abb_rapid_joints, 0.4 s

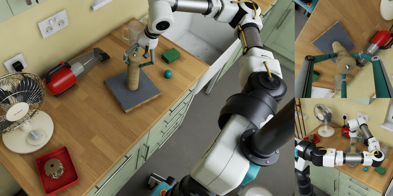R joints 85 63 -75 114 -102 87 -134, 515 -232 219, 32 3 -95, 94 7 32, 53, tips 0 -32 199, 29 17 199, -28 17 199. Torso joints 481. Camera 82 339 995, 28 -48 -83, -78 -61 9
MoveAbsJ [84.6,62.9,-75.3,114.3,-101.7,86.8,-134.0], vmax, fine, tool0;
g_MoveTo 52.8;
Set_thumb [0.0,-32.5,199.1];
Set_index [28.6,16.7,198.7];
Set_middle [-28.2,16.7,199.1];
Set_torso [481.0];

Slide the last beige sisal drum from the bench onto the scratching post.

MoveAbsJ [84.5,62.9,-75.4,114.2,-101.8,86.6,-134.1], vmax, fine, tool0;
g_MoveTo 47.7;
Set_thumb [0.0,-39.3,201.0];
Set_index [32.4,19.0,201.7];
Set_middle [-31.4,16.6,202.3];
